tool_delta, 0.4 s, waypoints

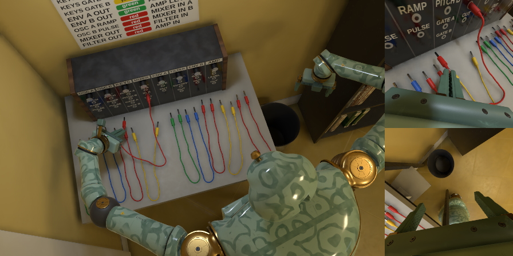R 403 1302 654, 1 100 0, 97 -1 -24, 110. L -364 1341 506, 36 72 60, 86 -2 -51, 3. Base. Camera 2227, -5 93 36, 100 6 0

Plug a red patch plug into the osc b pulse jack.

R500500500 L500498498501508500501 B500500500
